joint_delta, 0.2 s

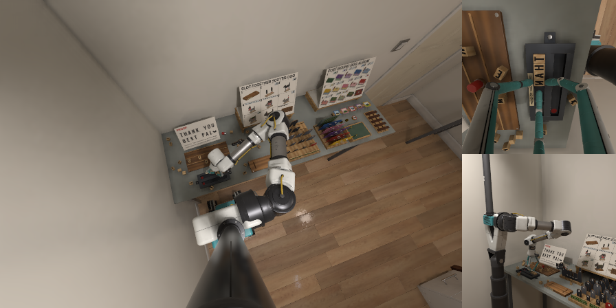R joints 83 30 -122 133 56 -63 -38, 334 -2 42, -1 12 -99, -86 50 6, 25, tips 0 -22 200, 19 11 200, -12 7 197. Torso joints 482. Base. Camera 30 -23 1141, 34 -11 -93, -31 -95 0

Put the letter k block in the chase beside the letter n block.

R551523516510644486479513t500496500i505503500m490505502 B500500500
